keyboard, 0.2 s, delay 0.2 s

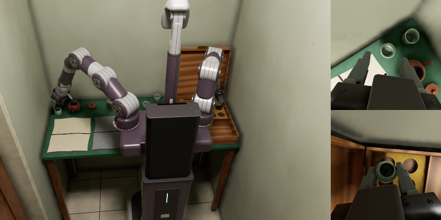R 421 1245 1543, 38 91 16, 38 0 -92, 44. L -580 1235 1428, -39 89 25, 57 1 82, 63. Base. Camera 1350, 4 66 75, 100 -6 0

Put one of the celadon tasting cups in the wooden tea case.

R> d1 f2 x3
